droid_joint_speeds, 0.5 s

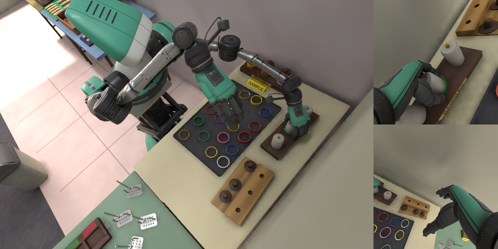R joints 133 6 -76 52 -106 102 -128, 585 -18 472, 0 0 -100, 99 -17 0, 96, tips 15 -12 123, 21 106 124, 4 106 125, -13 107 122, -28 104 102. L joints 87 34 -77 44 96 -53 -30, 720 268 44, 0 0 -100, -84 54 0, 53, tips 15 -11 124, 21 -79 126, 4 -80 125, -12 -73 121, -28 -91 109. Torso joints 203. Base. Camera 816 -288 985, -46 26 -85, 73 66 -20

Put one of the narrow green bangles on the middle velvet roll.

[0.00, 0.00, 0.00, 0.01, 0.00, 0.00, 0.00, 0.00, 0.000, 0.000, 0.000, 0.000, 0.000, 0.000, 0.000, 0.000, 0.000, 0.000, 0.000, 0.000, 0.000, 0.000, 0.000, 0.01, 0.01, 0.00, 0.01, 0.00, -0.01, 0.01, 0.38, -0.001, 0.015, 0.001, 0.000, -0.011, 0.001, 0.000, -0.008, 0.000, 0.000, -0.009, 0.000, 0.000, -0.004, -0.002, 0.000, 0.000, 0.000, 0.000]
